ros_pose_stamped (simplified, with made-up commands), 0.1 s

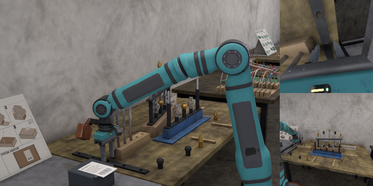R 604 293 790, 0 0 -100, -16 99 0, 44. Base. Camera -493 1232 1410, 67 -70 -23, -73 -68 -3
pose: {position: {x: 0.6037, y: 0.2934, z: 0.7904}, orientation: {x: -0.082, y: 0.997, z: -0.002, w: 0.002}}
gripper: {position: 0.0440}
base: {forward: 0.0000, left: 0.0000, turn_left: 0.000}

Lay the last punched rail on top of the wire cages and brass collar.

pose: {position: {x: 0.6031, y: 0.2925, z: 0.7749}, orientation: {x: -0.082, y: 0.997, z: -0.002, w: 0.002}}
